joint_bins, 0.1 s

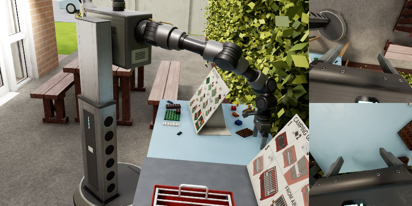R joints 65 79 -112 55 -47 20 121, 300 -772 64, 1 1 -100, 72 70 1, 109. L joints 142 62 -125 133 -84 25 100, 370 400 396, 0 0 -100, 82 57 0, 110. Torso joints 790. Base. Camera -972 -1289 804, 66 64 -40, 71 -71 3

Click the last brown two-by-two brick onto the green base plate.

129 125 130 125 128 125 131 254 128 128 128 128 128 128 128 255 128 128 128 128
